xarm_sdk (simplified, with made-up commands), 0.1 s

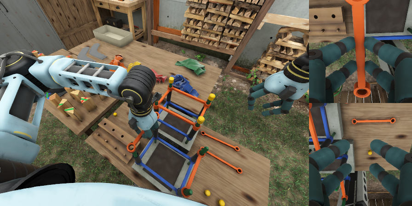R 433 -291 466, 0 0 -100, -38 -93 0, 25, tips 19 -21 131, 19 20 131, -19 20 131, -19 -21 131. L 299 88 396, 0 0 -100, -41 -91 0, 7, tips 19 10 130, 19 -13 130, -19 -11 131, -19 12 130. Base. Camera 126 14 798, 59 12 -80, 20 -98 0
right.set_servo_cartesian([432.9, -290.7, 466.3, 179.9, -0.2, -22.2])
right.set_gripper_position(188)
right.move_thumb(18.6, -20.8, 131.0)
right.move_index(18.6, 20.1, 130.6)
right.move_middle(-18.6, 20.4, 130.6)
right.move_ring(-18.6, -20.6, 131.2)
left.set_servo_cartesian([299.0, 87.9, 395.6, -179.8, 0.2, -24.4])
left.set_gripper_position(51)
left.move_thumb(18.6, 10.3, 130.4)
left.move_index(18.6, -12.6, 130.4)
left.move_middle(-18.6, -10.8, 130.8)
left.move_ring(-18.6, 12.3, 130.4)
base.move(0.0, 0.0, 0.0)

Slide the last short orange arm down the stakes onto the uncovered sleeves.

right.set_servo_cartesian([433.1, -290.7, 466.2, 179.9, -0.2, -22.2])
right.move_thumb(18.6, -20.9, 131.0)
right.move_index(18.6, 20.2, 130.6)
right.move_middle(-18.6, 20.4, 130.5)
right.move_ring(-18.6, -20.7, 131.1)
left.set_servo_cartesian([298.9, 87.9, 377.2, -179.9, 0.3, -24.6])
left.set_gripper_position(0)
left.move_thumb(18.6, 1.7, 126.7)
left.move_index(18.6, 1.2, 124.7)
left.move_middle(-18.6, 2.4, 124.6)
left.move_ring(-18.6, -0.2, 125.1)
